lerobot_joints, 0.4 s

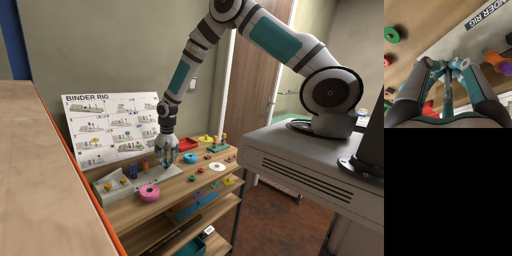R joints -16 47 105 0 28 17, 548 143 48, 0 0 -100, 100 -1 0, 14, tips 0 -16 146, 14 -5 146, 9 12 146, -9 13 146, -15 -5 147. Torso joints 784. Base. Camera -32 563 458, 68 -66 -31, -68 -73 7
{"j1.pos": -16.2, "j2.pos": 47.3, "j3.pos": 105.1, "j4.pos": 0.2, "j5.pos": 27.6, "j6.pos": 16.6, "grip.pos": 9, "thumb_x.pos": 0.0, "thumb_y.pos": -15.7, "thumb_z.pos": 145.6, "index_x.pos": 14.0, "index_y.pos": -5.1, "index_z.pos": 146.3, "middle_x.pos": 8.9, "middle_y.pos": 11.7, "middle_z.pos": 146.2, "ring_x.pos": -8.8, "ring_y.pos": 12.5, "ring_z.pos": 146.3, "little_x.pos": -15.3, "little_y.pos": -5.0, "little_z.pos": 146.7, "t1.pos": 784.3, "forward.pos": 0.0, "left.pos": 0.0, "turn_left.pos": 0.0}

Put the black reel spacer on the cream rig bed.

{"j1.pos": -16.2, "j2.pos": 48.7, "j3.pos": 104.8, "j4.pos": 0.3, "j5.pos": 26.5, "j6.pos": 16.6, "grip.pos": 10, "thumb_x.pos": 0.0, "thumb_y.pos": -16.7, "thumb_z.pos": 145.6, "index_x.pos": 15.1, "index_y.pos": -5.1, "index_z.pos": 146.3, "middle_x.pos": 9.0, "middle_y.pos": 12.7, "middle_z.pos": 146.2, "ring_x.pos": -9.8, "ring_y.pos": 12.6, "ring_z.pos": 146.3, "little_x.pos": -16.4, "little_y.pos": -5.1, "little_z.pos": 146.8, "t1.pos": 784.4, "forward.pos": 0.0, "left.pos": 0.0, "turn_left.pos": 0.0}
